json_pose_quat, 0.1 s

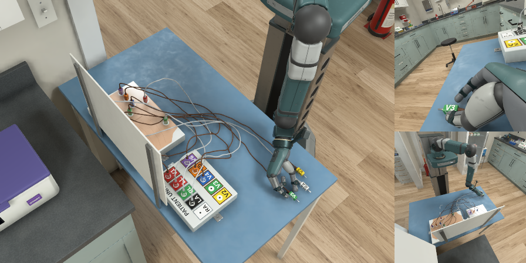R 526 357 19, 19 81 -56, 96 -26 -6, 10, tips 15 29 124, 16 64 126, 6 44 74. Base. Camera 1148 493 1199, -42 -36 -83, -66 76 1
{"arm": {"position": [0.526, 0.357, 0.019], "rotation": [0.306, -0.710, -0.524, -0.357], "gripper": 0.010, "thumb": [0.015, 0.029, 0.124], "index": [0.016, 0.064, 0.126], "middle": [0.006, 0.044, 0.074]}, "base": [0.000, 0.000, 0.000]}

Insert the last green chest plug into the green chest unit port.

{"arm": {"position": [0.527, 0.363, 0.013], "rotation": [0.307, -0.709, -0.526, -0.357], "gripper": 0.004, "thumb": [0.015, 0.033, 0.124], "index": [0.015, 0.060, 0.125], "middle": [0.006, 0.043, 0.074]}}
